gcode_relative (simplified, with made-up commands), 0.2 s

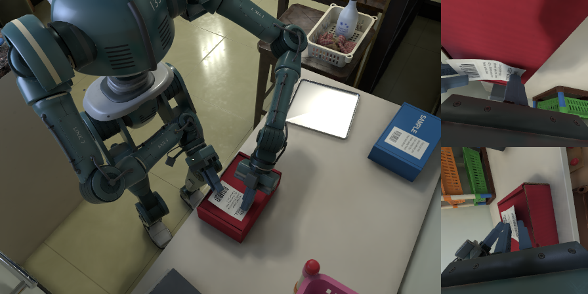R 382 -7 813, 84 -13 -53, -55 -16 -82, 14. L 474 18 806, 16 -58 -80, 96 26 1, 0. Base. Camera 796 -312 1734, -46 36 -81, 66 75 -4

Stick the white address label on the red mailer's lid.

T1 G91 G1 X0.4 Y0.2 Z0.1
